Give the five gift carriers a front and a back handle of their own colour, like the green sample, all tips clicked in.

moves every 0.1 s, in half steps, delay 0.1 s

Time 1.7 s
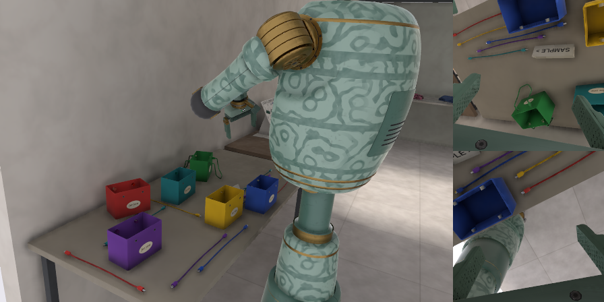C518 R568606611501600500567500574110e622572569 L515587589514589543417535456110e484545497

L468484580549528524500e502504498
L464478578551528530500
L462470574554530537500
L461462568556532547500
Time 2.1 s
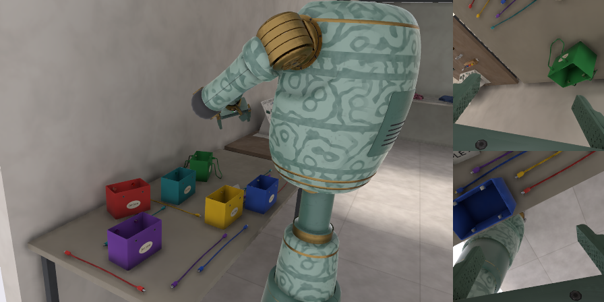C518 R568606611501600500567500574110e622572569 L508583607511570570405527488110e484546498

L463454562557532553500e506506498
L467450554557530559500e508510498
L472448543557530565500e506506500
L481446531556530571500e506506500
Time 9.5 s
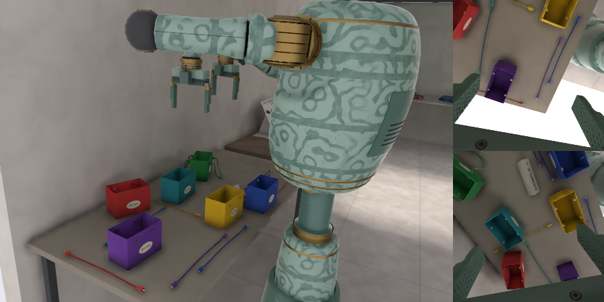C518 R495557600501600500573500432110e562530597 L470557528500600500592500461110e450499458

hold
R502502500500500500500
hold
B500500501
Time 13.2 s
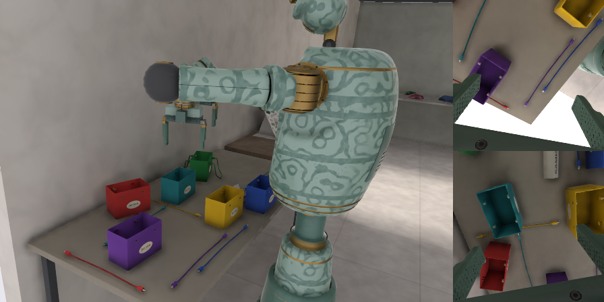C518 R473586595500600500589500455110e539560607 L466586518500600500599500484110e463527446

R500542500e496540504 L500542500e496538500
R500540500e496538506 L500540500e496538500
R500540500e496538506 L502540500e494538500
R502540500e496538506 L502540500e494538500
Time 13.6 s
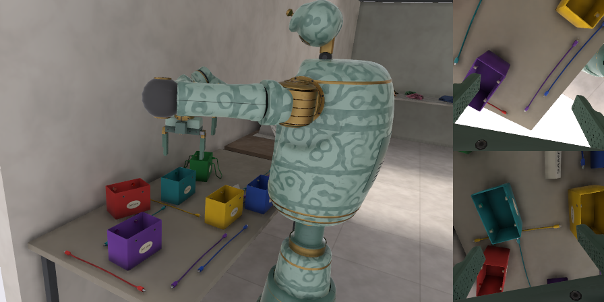C518 R473594595500600500589500455110e538569608 L466594518500600500599500484110e462535446

R502538500e496538506 L500540500e494538500
R500538500e496538506 L500538500e494536500
R500542500e496540506 L502540500e494538500
R502540500e496538508 L502540500e494538500
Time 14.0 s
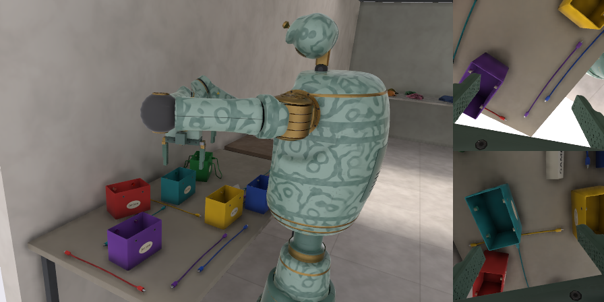C518 R473604595500600500589500455110e538578610 L466604518500600500599500484110e461544446

R502538500e496536508 L500538500e494538500
R502536498e494534508 L500536500e494536500
R502538498e494536508 L502538498e494536500
R500540500e494538508 L502540498e492538500
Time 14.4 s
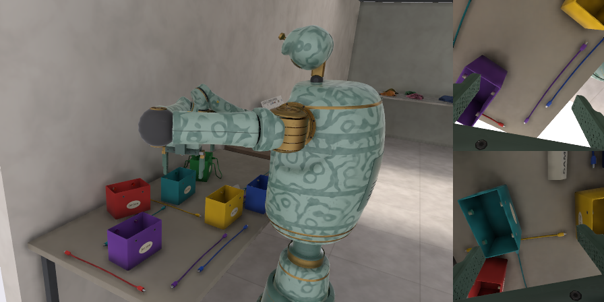C518 R473612595500600500589500455110e537586612 L466612518500600500599500484110e459553446

R500538500e494536510 L500538500e492538502
R502538500e495536512 L500538500e492538502
R502540500e495538512 L502540500e492540502
R502542500e495538512 L502540500e490540502
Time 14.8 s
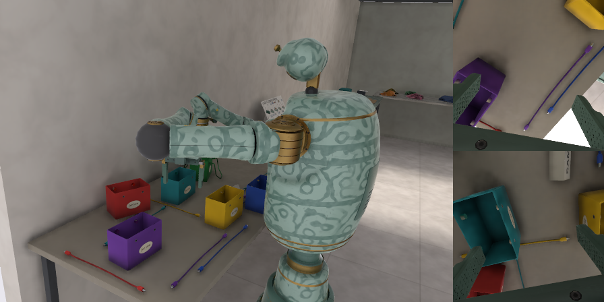C518 R473620595500600500589500455110e536595614 L466620518500600500599500484110e458561446

R500542500e495538512 L502540500e490540502
R500540500e492538510 L502538500e490540502
R500536500498500498500e490536510 L502532500e490536500
R500530500e490528508 L500522500e492528500
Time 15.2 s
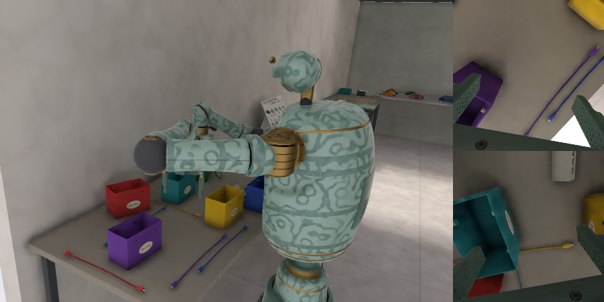C518 R473629595500600500589500455110e535604616 L467629518500600500599500484110e456571446

R500522500e494518504 L500514498e496516500
L502508498
hold
hold
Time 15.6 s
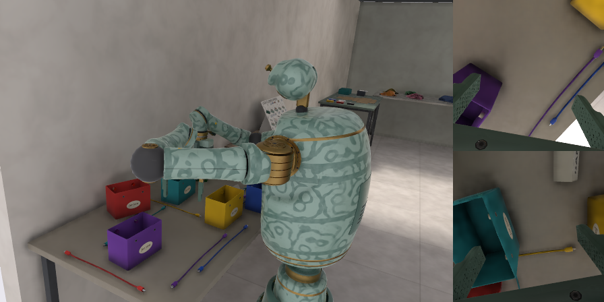C518 R473633595501600499589499455110e534609618 L466632518500600500599500484110e454575446

hold
hold
R488502499 L502502500
R472502497
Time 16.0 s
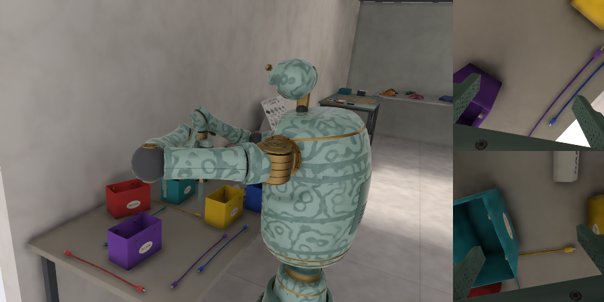C518 R473633595501600499589499455110e534609618 L466632518500600500599500484110e454575446

R446502495
R424500494
R416498494502500502500e440476423
R418498494e444474413
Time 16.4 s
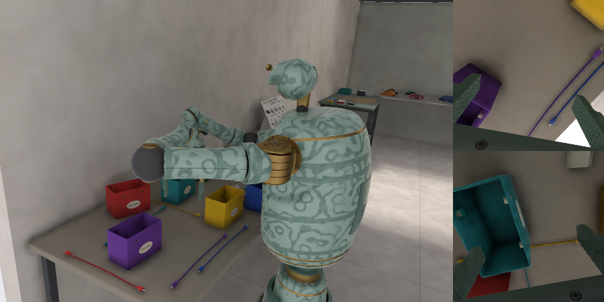C518 R461633594501600499589498455110e526606609 L467632518500600500599500484110e454575446

R440502493e458476428
R464502496e476482449
R484502499
R496502500
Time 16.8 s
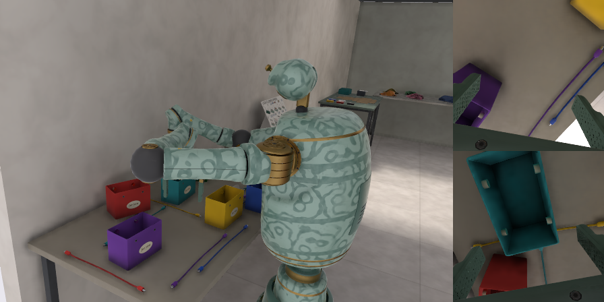C518 R449633593502600499589498455110e517600594 L467632518500600500599500484110e454575447

hold
hold
hold
hold
R502504500500498500500
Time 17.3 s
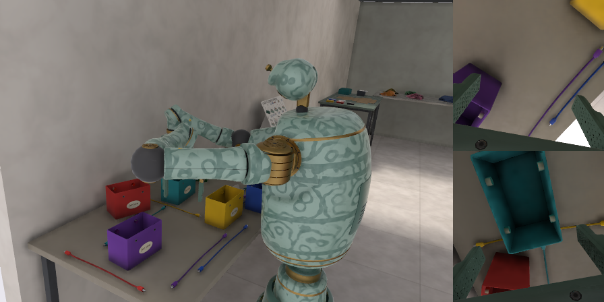C518 R447633593501600500589499455110e516600593 L467632518500600500599500484110e454575446

hold
hold
hold
R504506506
R509510516
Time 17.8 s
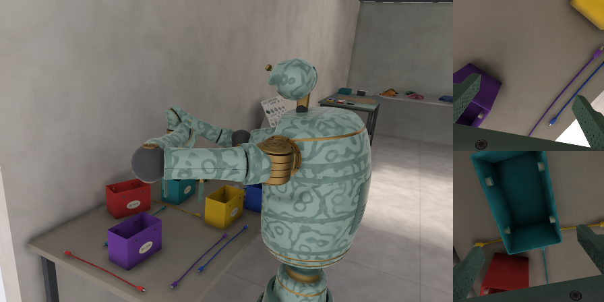C518 R447633593501600500590499456110e516600593 L467632518500600500599500484110e454575446

R515520529500496502500
R520532537500494502500
R516544531
R509552522500498500500e512534491
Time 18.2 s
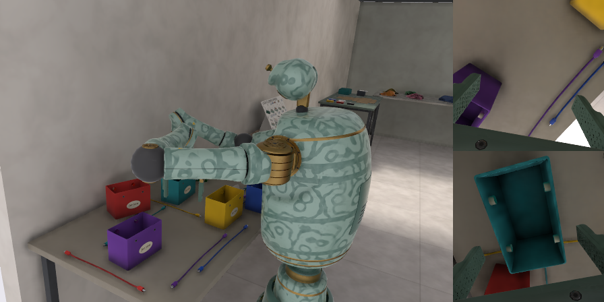C518 R451639600500600500591500459110e520605597 L467632518500600500599500484110e454575446

R506558510
R502558502
R500542500
R502526500
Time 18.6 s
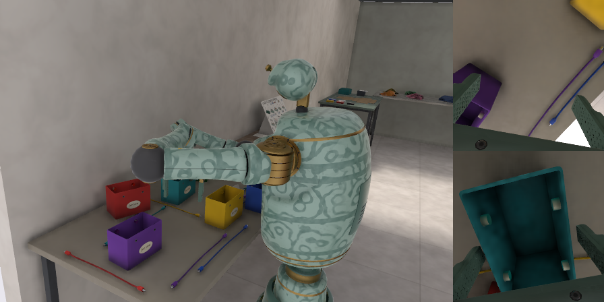C518 R452650602500600500591500459110e522612594 L467632518500600500599500484110e454575446

R502512500
hold
R500502500
hold
R500502500500500500497
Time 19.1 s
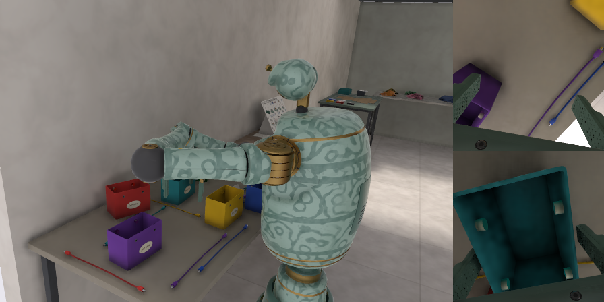C518 R452653602500600500591500459110e522613593 L467632518500600500599500484110e454575446

hold
R502500498500500500497
hold
R500502500500500500497
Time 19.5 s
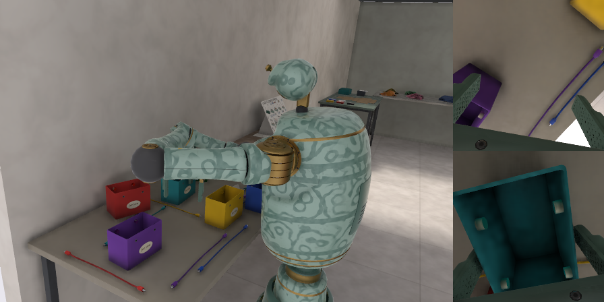C518 R452653601500600500591500459104e522613593 L467632518500600500599500484110e454575446

hold
R502502500500500500497
hold
R502502500500500500497
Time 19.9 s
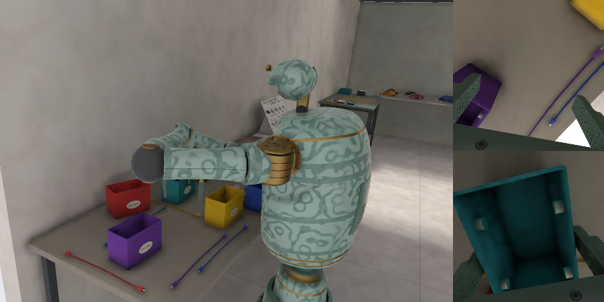C518 R452653601500600500591500459098e522613593 L467632518500600500599500484110e454575446

hold
R500502500500500500497
hold
R500500500500500500497
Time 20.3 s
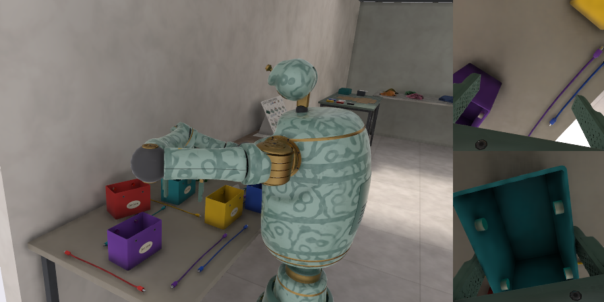C518 R452653601500600500591500459092e522613593 L467632518500600500599500484110e454575446

hold
R500500500500500500497
hold
R502498500
R502488500
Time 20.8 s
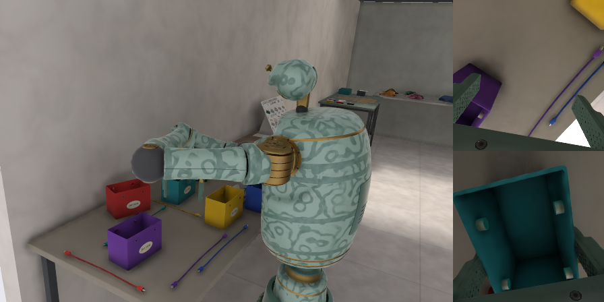C518 R452653601500600500591500459089e522613593 L467632518500600500599500484110e454575446

R502474498500504502500
R506458494500522502500
R514446489500542500500
R523432481500560498500
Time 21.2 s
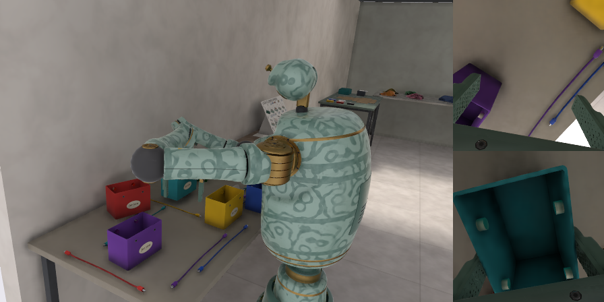C518 R452646601499600500586501449089e522612595 L467632518500600500599500484110e454575446

R531422472500574500500
R540426462498580500500
R554442453498580498500
R556472457498570496500
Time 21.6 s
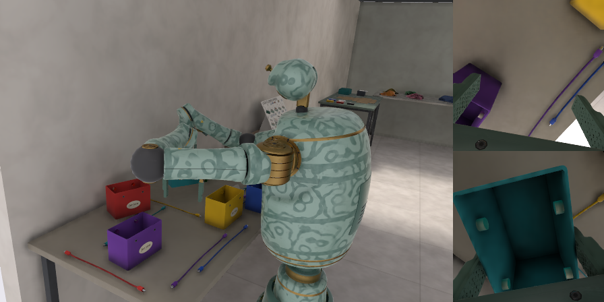C518 R458631595499600501552501415089e524607605 L467632518500600500599500484110e454575446

R544504464498558498500
R533542472498562498500
R525574481498574498500
R515582487498572500500
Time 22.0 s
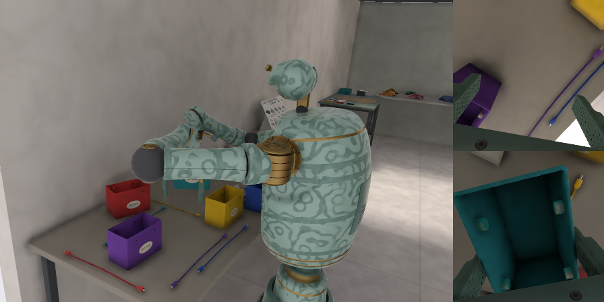C518 R468634587500600500495500400089e529607612 L467632518500600500599500484110e454575446

R508576494500562500500
R502564498500540500500
R502552498500518500500
R502536498
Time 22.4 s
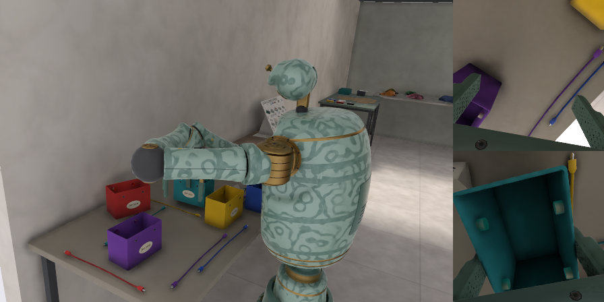C518 R470649586500600500457500410089e534622604 L467632518500600500599500484110e454575446

R500522500500500500500
R500512500
hold
hold
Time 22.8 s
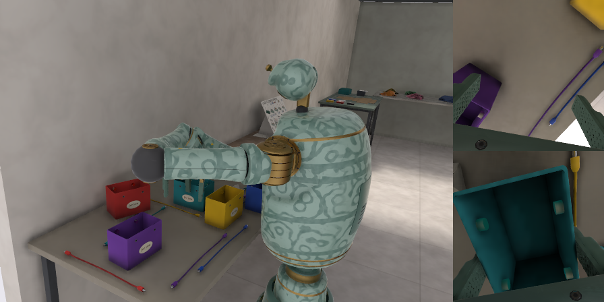C518 R470653585500600500456500410089e535626601 L467632518500600500599500484110e454575446

R502506500500500500521 L500502500500500500460
L500502500500500500460
L500502500500500500460
L502500500500500500460
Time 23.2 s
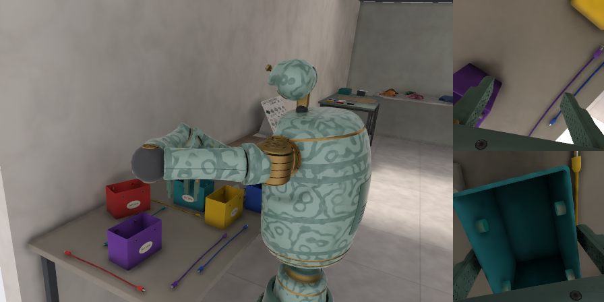C518 R470654586500600500456500410110e535626601 L466632518500600500599500484070e454575446

L502500500500500500460
L502502500500500500485
hold
hold
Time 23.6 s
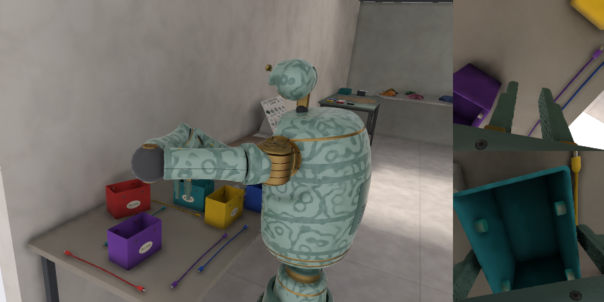C518 R470654585500600500456500410110e535626601 L467632518500600500599500484026e454575447

R500498500 L496502498
R500492500 L482502495498502500500
R502484500500500502500 L461504488496506500500
R502470500502500504500 L431510479496510502500
R502454500502500506500 L407512472494514502500
